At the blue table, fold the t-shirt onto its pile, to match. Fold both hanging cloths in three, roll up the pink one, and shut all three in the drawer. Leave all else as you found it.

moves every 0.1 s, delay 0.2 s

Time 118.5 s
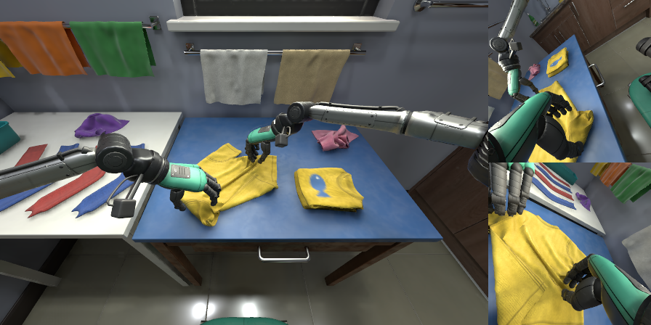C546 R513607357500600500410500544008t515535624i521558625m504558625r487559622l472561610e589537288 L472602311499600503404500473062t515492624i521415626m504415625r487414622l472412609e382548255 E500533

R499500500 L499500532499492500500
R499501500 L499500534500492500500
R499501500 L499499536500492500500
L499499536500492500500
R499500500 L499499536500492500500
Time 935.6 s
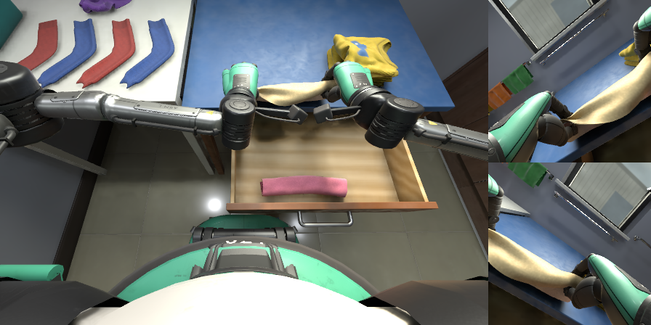C570 R554593334495588547500453588001t514543622i516559625m504558625r488555620l472555609e627543244 L505593335505588547500547412001t516464625i522448626m506448626r488456620l472451610e417553290 E500556

R496499511 L495500511e496495501 B489496500
R496499512 L495499511e496496500 B488496499
R495499512 L495499512e496497499 B487495499
R494499514 L495499514 B486494500
R495500514e494504513 L495500514 B485494500
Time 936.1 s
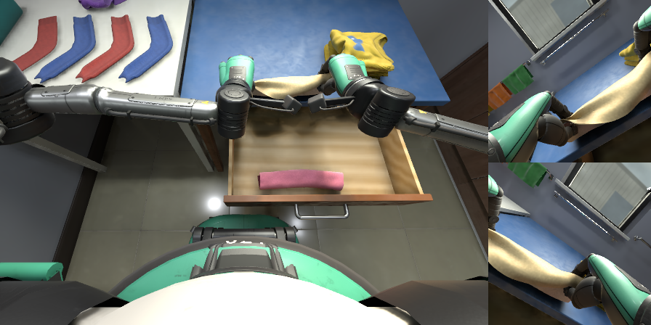C570 R552593339494588547500453588001t515543622i516559625m504558625r488555620l472555609e625546248 L503593339505588547500547412001t516464625i522448626m506448626r488456620l472451610e415551289 E500556

R495500514 L494500514 B485495500
R494499515 L493500515 B484495500
R493499515 L493499516 B484494500
R493499516 L493499516 B483493500
R494500516 L494499516 B483493500
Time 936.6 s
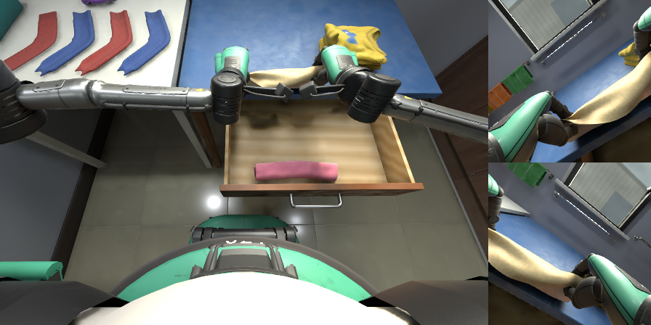C570 R549593347495588547500453588001t515543622i516559625m504558625r488555620l472555609e622548255 L500593347505588547500547412001t516464625i522448626m506448626r488456620l472451610e413550289 E500556

R494500516 L494500516e498495501 B483494500
R493499516 L493500516e499494501 B483494499
R493499517 L492500517 B483494499
R494499517 L493499516 B483494500
R494500515 L494499516 B483494500
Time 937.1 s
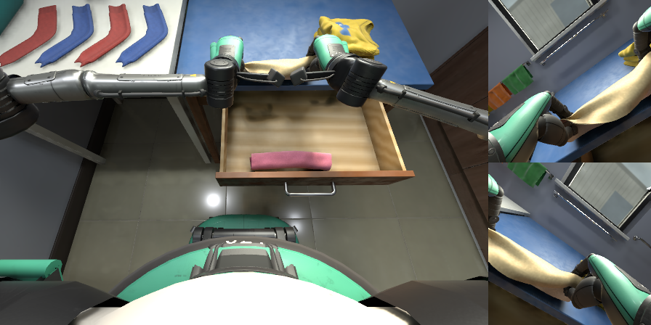C570 R545593355495588547500453588001t515543622i516559625m504558625r488555620l472555609e618552261 L496593356505588547500547412001t516464625i522448626m506448626r488456620l472451610e412548289 E500556

R493499515 L494500516 B484494500
R494499515 L494500515 B484494500
R494499515 L494499515 B485494500
R494500514 L494499514 B485494499
R495499513e492499510 L495499513 B487495499
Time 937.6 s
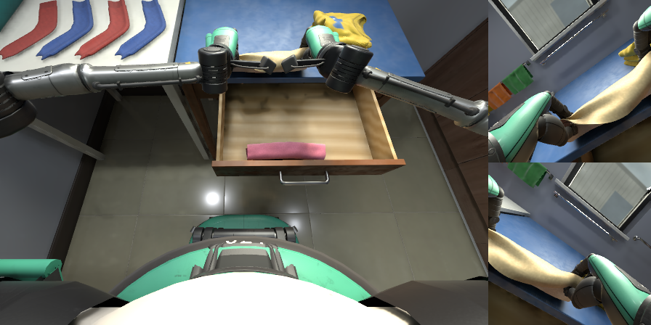C569 R542593363495588547500453588001t515543622i516559625m504558625r488555620l472555609e613554267 L494593363505588547500547412001t516464625i522448626m506448626r488456620l472451610e412548289 E500556

R495500513 L495500512 B487495500
R495499512 L495499512 B488495500
R496501510 L495500511 B488496500
R497499509 L497499509e501496502 B490497500
R496499508 L496500508 B491497500
